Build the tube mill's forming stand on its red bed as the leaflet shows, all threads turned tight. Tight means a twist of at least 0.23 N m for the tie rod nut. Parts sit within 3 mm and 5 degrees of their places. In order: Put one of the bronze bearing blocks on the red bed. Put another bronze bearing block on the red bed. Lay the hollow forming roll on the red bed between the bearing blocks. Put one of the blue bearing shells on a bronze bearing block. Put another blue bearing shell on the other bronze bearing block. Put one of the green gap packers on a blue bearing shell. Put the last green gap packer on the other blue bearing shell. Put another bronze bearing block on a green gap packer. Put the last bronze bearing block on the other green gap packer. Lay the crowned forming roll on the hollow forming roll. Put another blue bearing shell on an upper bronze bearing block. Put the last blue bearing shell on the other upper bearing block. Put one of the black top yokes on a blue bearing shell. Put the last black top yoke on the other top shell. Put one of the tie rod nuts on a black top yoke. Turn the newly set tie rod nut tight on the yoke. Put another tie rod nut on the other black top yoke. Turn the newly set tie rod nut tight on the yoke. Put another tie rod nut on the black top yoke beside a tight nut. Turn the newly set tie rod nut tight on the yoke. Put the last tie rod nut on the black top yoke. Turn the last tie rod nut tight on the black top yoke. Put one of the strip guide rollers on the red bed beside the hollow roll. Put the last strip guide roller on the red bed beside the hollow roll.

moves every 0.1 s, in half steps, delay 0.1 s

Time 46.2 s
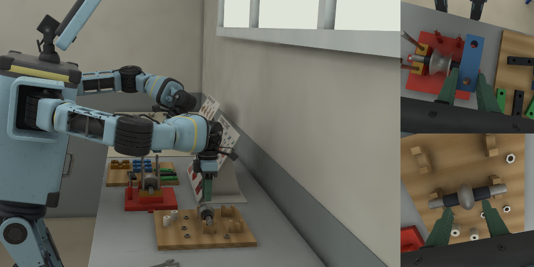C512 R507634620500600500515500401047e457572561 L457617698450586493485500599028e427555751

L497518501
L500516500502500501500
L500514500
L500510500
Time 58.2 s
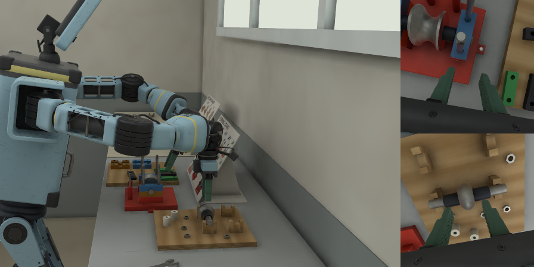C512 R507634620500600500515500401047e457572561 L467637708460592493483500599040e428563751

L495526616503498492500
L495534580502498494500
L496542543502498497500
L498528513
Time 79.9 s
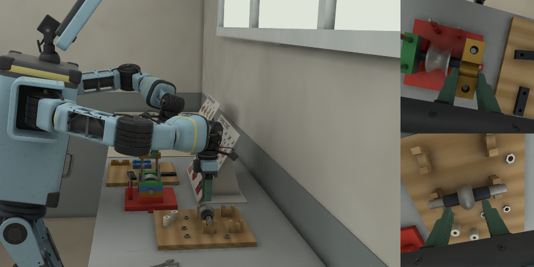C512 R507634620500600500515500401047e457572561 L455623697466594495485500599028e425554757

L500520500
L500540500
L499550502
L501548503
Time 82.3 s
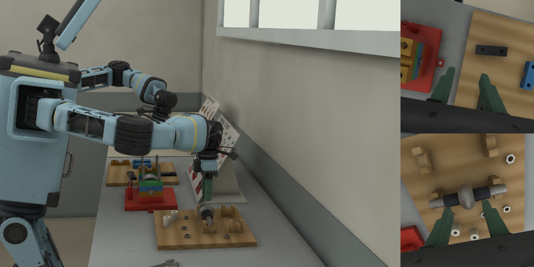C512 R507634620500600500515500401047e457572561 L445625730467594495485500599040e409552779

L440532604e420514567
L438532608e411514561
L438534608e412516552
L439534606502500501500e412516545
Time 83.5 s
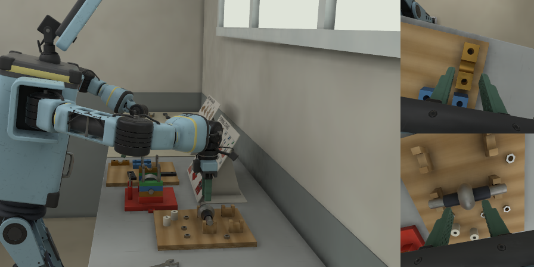C512 R507634620500600500515500401047e457572561 L411648786466594495485500599040e362563805

hold
L499518497
L499536497
L500540500
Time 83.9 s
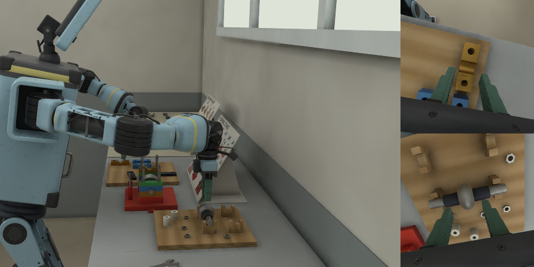C512 R507634620500600500515500401047e457572561 L411651786466594495485500599040e363564805

L500534500
L498522499
hold
hold
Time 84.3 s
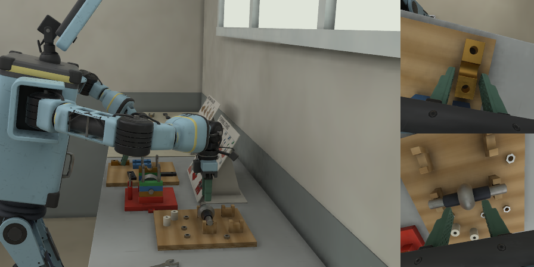C512 R507634620500600500515500401047e457572561 L411657786466594495485500599040e365566805

L500500500500500500476
hold
hold
hold
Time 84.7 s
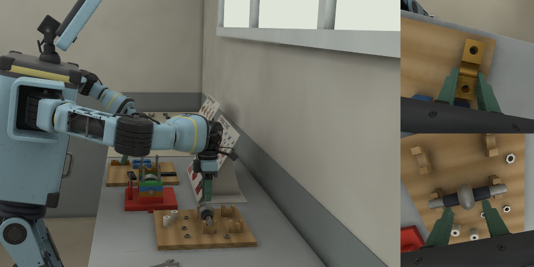C512 R507634620500600500515500401047e457572561 L411657786466594495485500599028e365566805

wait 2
L502476489
L505456470e497480501
L509452432e514478497
L513460398e537484491
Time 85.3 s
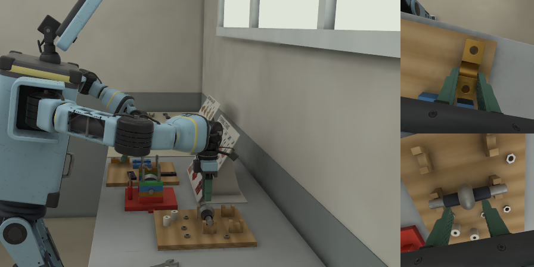C512 R507634620500600500515500401047e457572561 L411652783466594495485500599028e365565805

L515464383e552488487
L516464381e563486482
L515466380e571486475
L515466380498500499500e576486469
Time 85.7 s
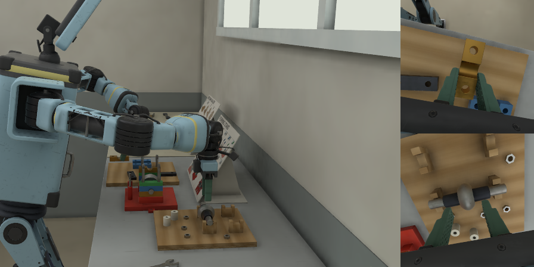C512 R507635620500600500515500401047e457572561 L414644759466594496485499599028e376561802

L515464380e579486461
L515464380e584486453
L517464380e589486442
L521466382e586486435
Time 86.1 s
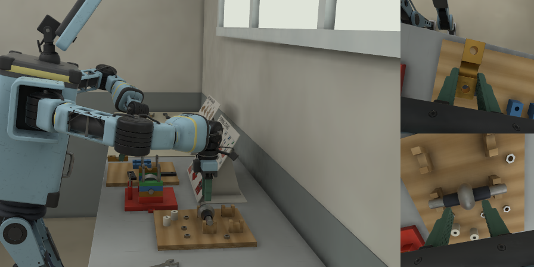C512 R507634620500600500515500401047e457572561 L417637733467594496485499599028e393558793

L528464382497500501500e584486424
L533464385e579486418
L538464388e572488413
L546464391e564490408
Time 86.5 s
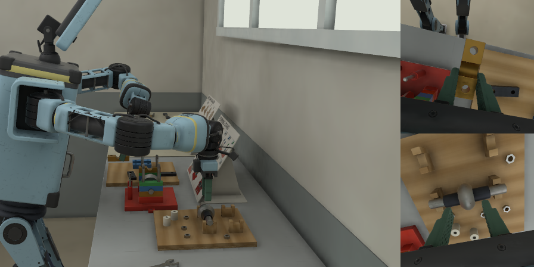C512 R507634620500600500515500401047e457572561 L423629708466594496485499599028e412555777

L557464396e556490405
L567466403e549492405
L580468416e540498407
L590468425e533500407
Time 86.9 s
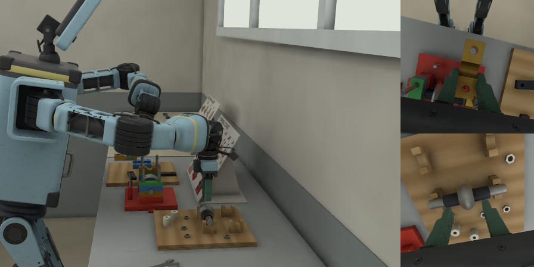C512 R507635620500600500515500401047e457572561 L435622685466594496485499599028e425553756

L592470434e526500407
L585478441e520506408
L561494459e512510431
L533512479e507514461
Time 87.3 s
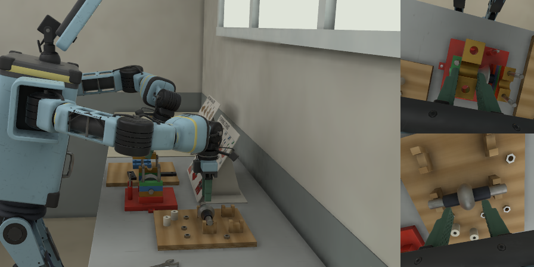C512 R507635620500600500515500401047e457572561 L455616670466594495485499599028e431554735

L515514496e503512485
Le499502497
hold
L500500500499500502500
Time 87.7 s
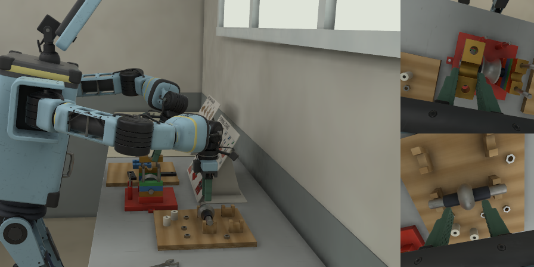C512 R507634620500600500515500401047e457572561 L459618667467594495485500599028e432556730

hold
hold
L501508503
L501520503
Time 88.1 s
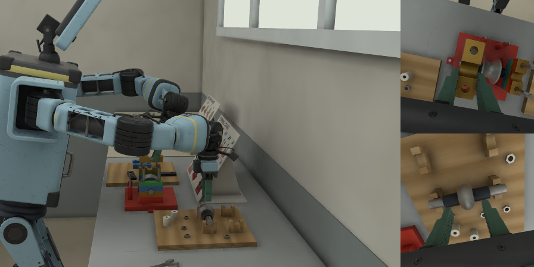C512 R507635620500600500515500401047e457572561 L459618667466594495485500599028e432556730

L499524502
L500518500
L500508500
hold
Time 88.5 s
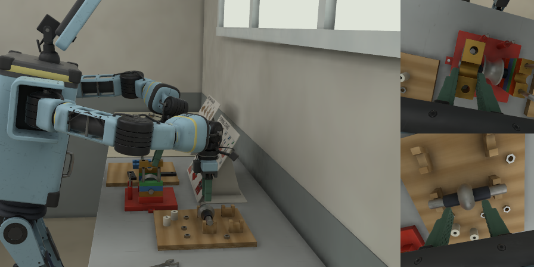C512 R507634620500600500515500401047e457572561 L459623667466594495485500599028e432559730

L500498500
hold
L500502500
L500520500
L500540500
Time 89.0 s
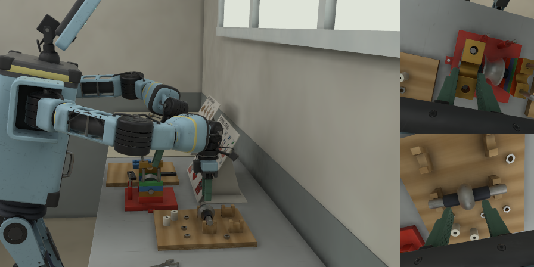C512 R507634620500600500515500401047e457572561 L459623667466594495485500599028e432559730

L500550500
L500548500
L498538499
L500526500
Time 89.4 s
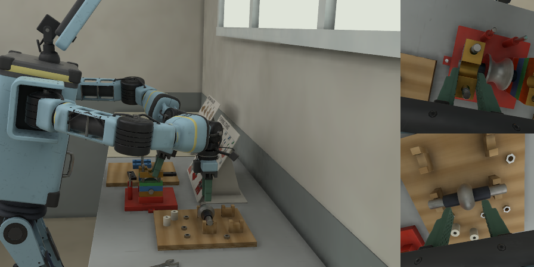C512 R507635620500600500515500401047e457572561 L459633667466594495485500599028e432565729

L500512500
hold
hold
L498502499500500500510
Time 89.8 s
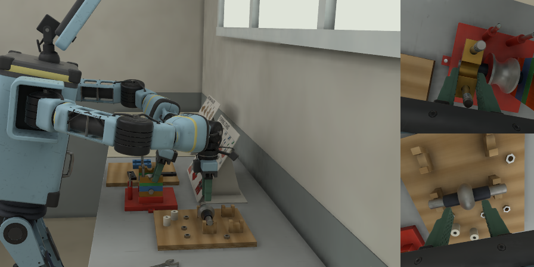C512 R507634620500600500515500401047e457572561 L459637667466594495485500599028e432567728

L498502499500502500508
hold
hold
L506484502
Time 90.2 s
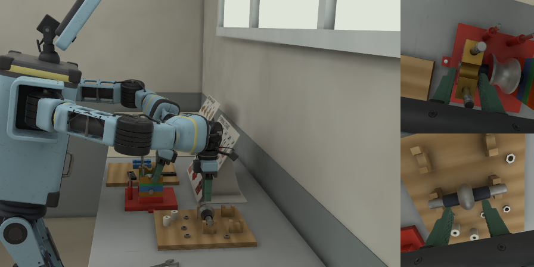C512 R507635620500600500515500401047e457572561 L459637667466594495486500599036e432567728

L517456504
L528426512
L536408522e501448498
L536422550500498500504
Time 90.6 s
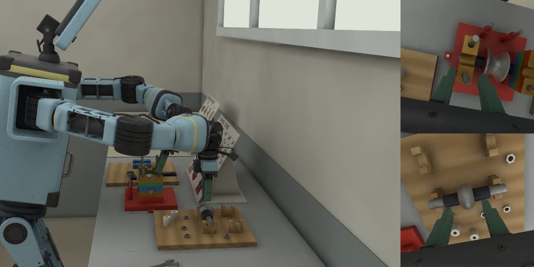C512 R507634620500600500515500401047e457572561 L464626669466594495486500599036e432563728

L528464588
L519500616
L509520624
L499528621
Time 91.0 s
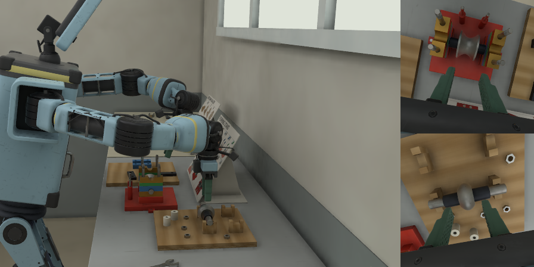C512 R507634620500600500515500401047e457572561 L469619689466594495485500599040e431557739

L489528622e470502588
L479528618
L474526619
L468530620502500501500
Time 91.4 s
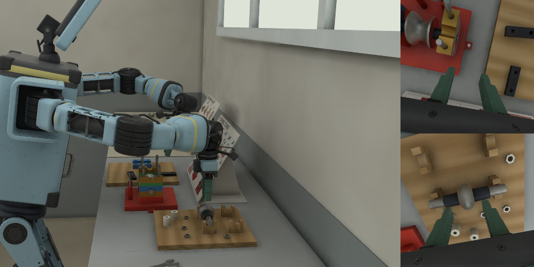C512 R507634620500600500515500401047e457572561 L466625715466594495485500599040e424558759

L465528618
L461528616e444502573
L460526615
L459524617
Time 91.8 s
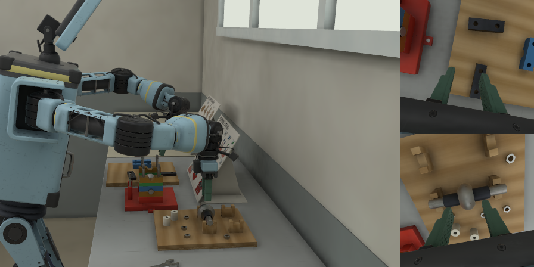C512 R507634620500600500515500401047e457572561 L458632741466594495485500599040e413560777

L455528614
L455528614
L457526615e442504543
L458526614
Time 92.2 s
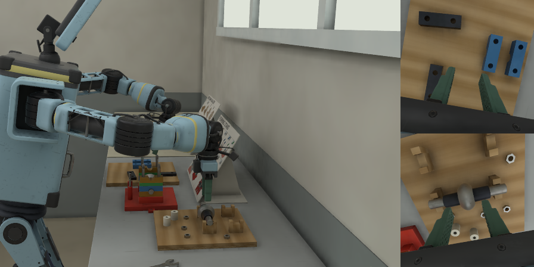C512 R507634620500600500515500401047e457572561 L448638767466594494485501599040e398563790

L456526613503500499500
L463532593
L478542555
L492538523
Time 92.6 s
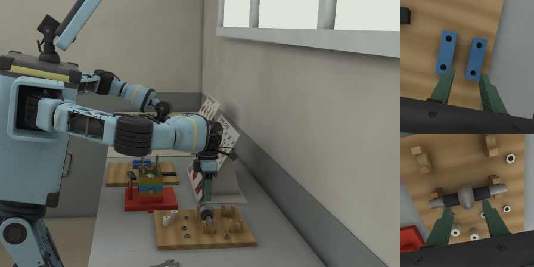C512 R507634620500600500515500401047e457572561 L440645788466594495485500599040e387565797

L498518506
hold
hold
hold
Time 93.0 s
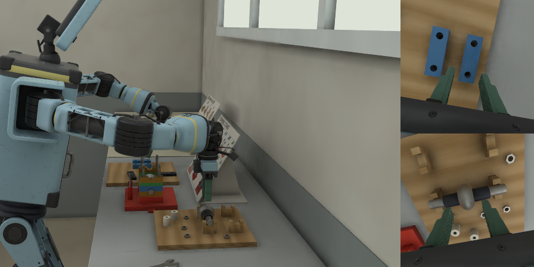C512 R507634620500600500515500401047e457572561 L439648790466594495485500599040e387567797

R502520501 L500500500
R502538504
R501544503
R500536500
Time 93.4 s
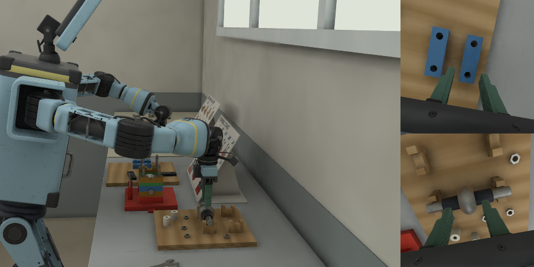C512 R507640621500600500515500401047e458574562 L439648790466594495485500599040e387567797

R500522500
hold
hold
R500500500500502500466
hold
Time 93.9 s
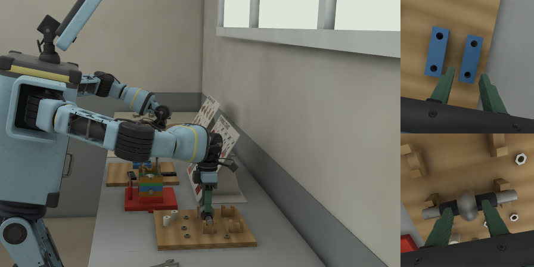C512 R507644621500600500515500401047e458576563 L439648790466594495485500599040e387567797

hold
hold
hold
hold
R500472500
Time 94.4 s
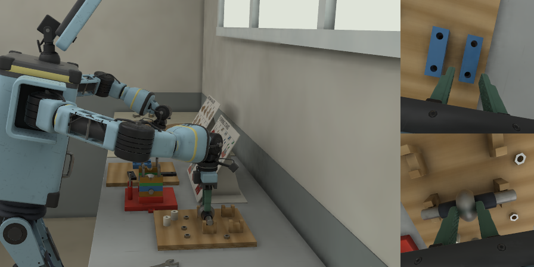C512 R507644621500600500514500401029e458576563 L439648790466594495485500599040e387567797

R499442502
R494404513
R482388524e504450501
R464392543
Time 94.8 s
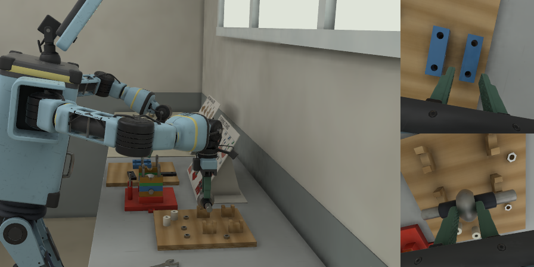C512 R506630622500600500514500401029e458573562 L439648790466594495485500599040e387567797

R450410565
R437436581
R429456585
R426464590e521484548
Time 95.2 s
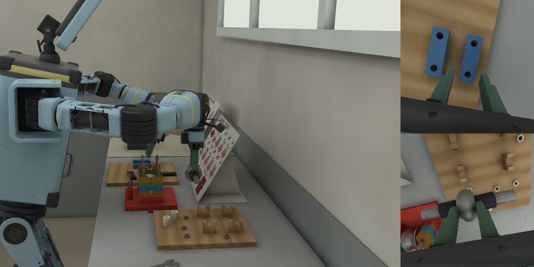C512 R494614636500600500514500401029e460565566 L439648790466594495485500599040e387567797

R426466590e521480555
R426468590e521482562
R426466590e520482568
R425470587e518482574
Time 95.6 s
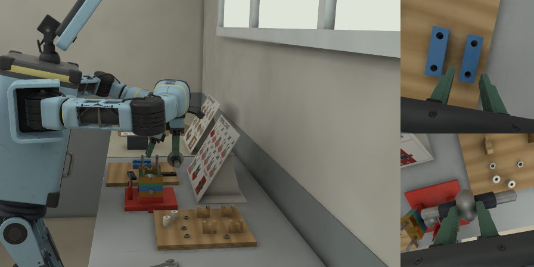C512 R477608656500600500514500401029e465562578 L439648790466594495485500599040e387567797

R427472588501500498500e515482579
R430490583e509492580
R436510575e505502575
R455530554e502514554
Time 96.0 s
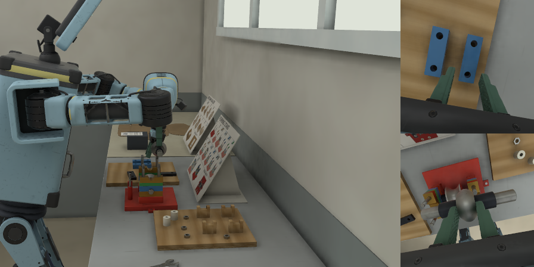C512 R461605674501600500514500401029e468559596 L439648790466594495485500599040e387567797

R470546535e503524535
R482552519e501526520
R491554511e501530510
R495550504e499526504
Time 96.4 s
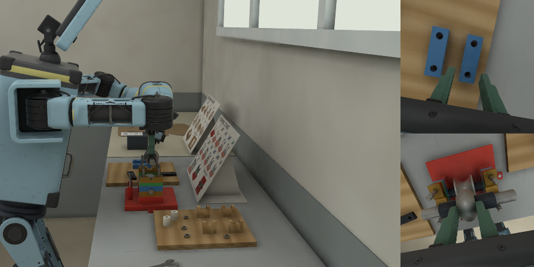C512 R455616681500600500514500401029e468564605 L439648790466594495485500599040e387567797

R497544501e497524501
R498522499e498512499
hold
hold
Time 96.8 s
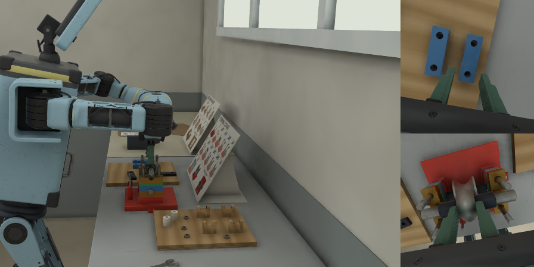C512 R454624682500600500514500401029e468569606 L439648790466594495485500599040e387567797

hold
R500494500
hold
R500500500500498500500
R497508501
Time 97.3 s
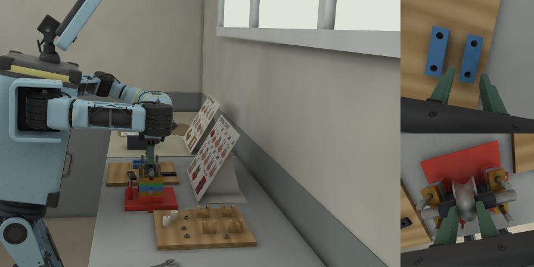C512 R455625682500600500514500401029e468569606 L439648790466594495485500599040e387567797

R496514502500498500500
R497516501
R500512500
hold
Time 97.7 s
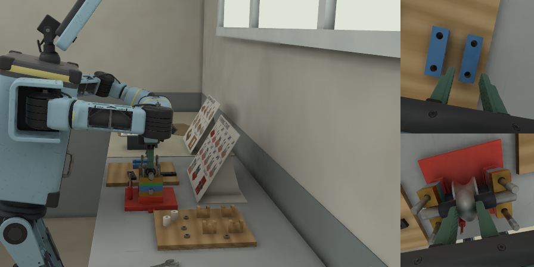C512 R454629682500600500516500401029e468571606 L439648790466594495485500599040e387567797

hold
hold
R500502500500500500510
R500502500500500500508
R498502499
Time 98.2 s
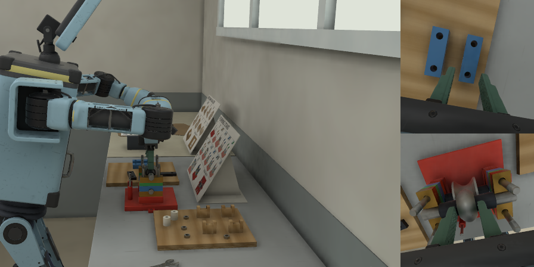C512 R454629682500600500516500401038e468572606 L439648790466594495485500599040e387567797

hold
R500486500
R503460499500498500500
R519444489500484500494
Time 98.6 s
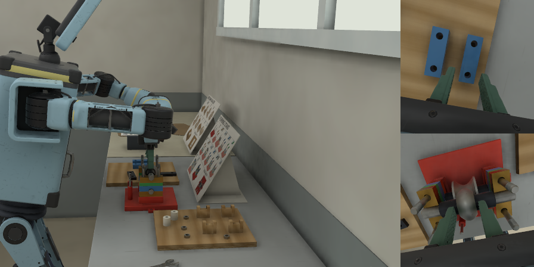C512 R454627682500600500516500401037e468571606 L439648790466594495485500599040e387567797

R549446470500464500500
R575466452500446500500
R589500442499434502500e498494441
R592522434499426502500e495504439
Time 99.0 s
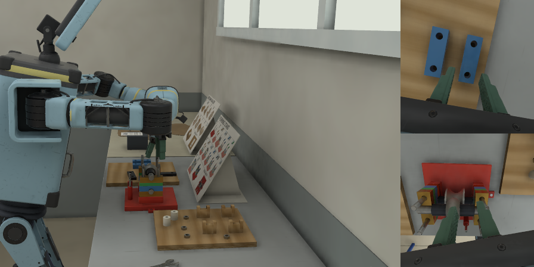C512 R467618674500600500546500411031e468566599 L439648790466594495485500599040e387567797

R585528427499424502500e492510437
R579530418500422500500e488510435
R572530413500422500500e485510435
R568530408500422500500e483510438
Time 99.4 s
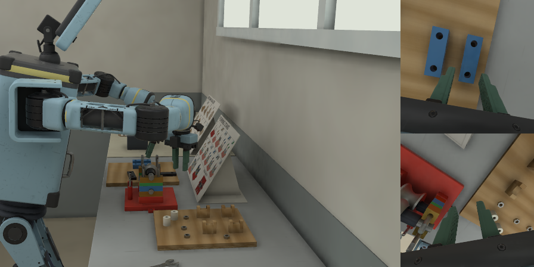C512 R485624658499600501587501451031e466567585 L439648790466594495485500599040e387567797

R565530406500422500500e481508442
R561530404500420500500e479506445
R558528402500422500500
R555528402498424499500
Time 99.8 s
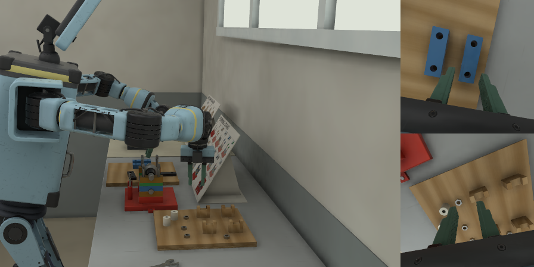C512 R500631637499600501600501508031e462569571 L439648790466594495485500599040e387567797

R555530399497422501500
R552528403499422502500
R552526403500424500500
R550526406500428500500
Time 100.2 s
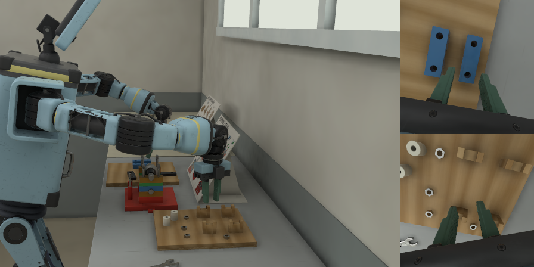C512 R512637615499600500579501562031e458572563 L439648790466594495485500599040e387567797

R549528408500430500500e493504488
R541532427500442500500e498506496
R525538454500462500500e501514503
R512536479500480500500e501514506
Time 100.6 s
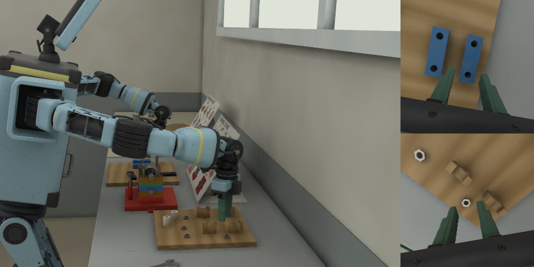C512 R522644598499600500542500591031e456573560 L439648790466594495485500599040e387567797

R504516493
R500504500
hold
hold
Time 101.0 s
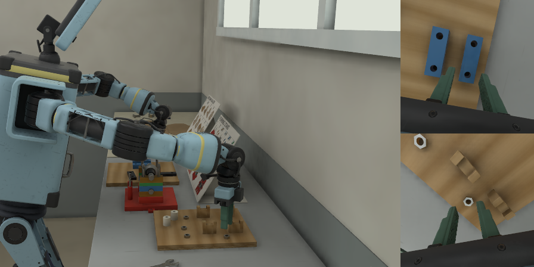C512 R523648596500600500537500593031e457575561 L439648790466594495485500599040e387567797

hold
L501518503
L498534506499498502500
L498540503
L500534500
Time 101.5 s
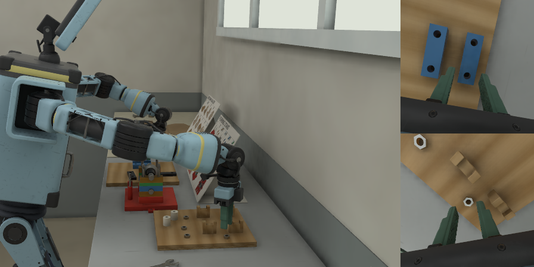C512 R523648596500600500538500593031e457575561 L439652790466594495485500599040e388569797

L500520500
hold
L500500500
L500502500500500500476
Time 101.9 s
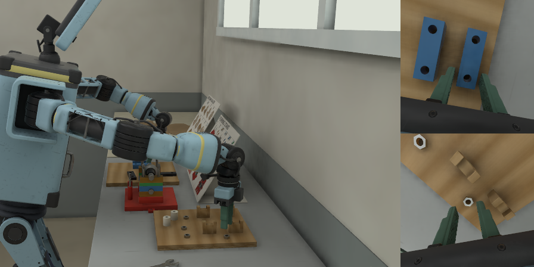C512 R523648596500600500538500593031e457575561 L439657790466594494484500599040e389571796

hold
L500500500
hold
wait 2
L501470496
